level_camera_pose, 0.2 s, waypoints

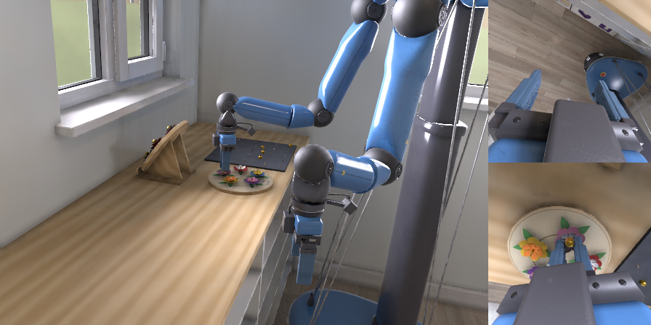R -35 553 1455, 0 100 0, -24 0 97, 19. L 150 511 795, 0 100 0, 0 0 100, 94. Base. Camera 603, 2 35 94, 100 -6 0
R491638614500600500476500597019 L537628449500600500500500600094 B500500500

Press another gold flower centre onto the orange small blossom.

R493636617500600500477500597022
